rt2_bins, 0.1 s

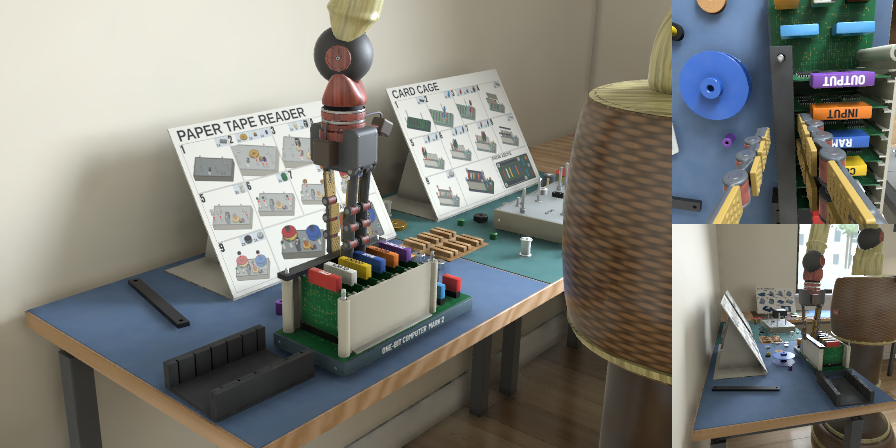R 466 224 128, 0 0 -100, -100 10 0, 28. Base. Camera -224 1118 538, 59 -74 -32, -79 -62 -1

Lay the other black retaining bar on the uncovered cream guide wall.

0 128 128 128 128 128 128 189 128 128 128
